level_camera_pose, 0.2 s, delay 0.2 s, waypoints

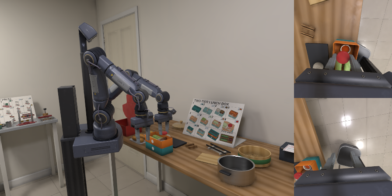R -40 377 1008, 0 100 0, -82 0 -57, 48. L 85 425 1245, 0 100 0, -81 0 -59, 42. Base. Camera 559, -1 16 99, 100 5 0
R490594502500600500418500443048 L521606561500600500419500441042 B500500500

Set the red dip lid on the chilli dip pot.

R490594502500600501418500443048 L521607558500600500418500443040
